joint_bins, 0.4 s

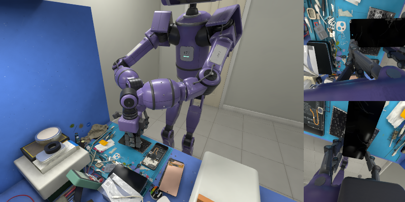R joints 52 42 -50 101 -126 91 -129, 484 -104 71, 0 1 -100, 12 -99 -1, 75. L joints 72 17 -54 59 -125 86 -23, 605 -40 72, -1 -1 -100, -95 -31 1, 0. Torso joints 515. Camera 980 297 563, -76 -46 -46, -52 85 0

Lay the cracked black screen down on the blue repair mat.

124 123 121 114 121 115 123 131 125 121 123 109 125 113 121 0 128
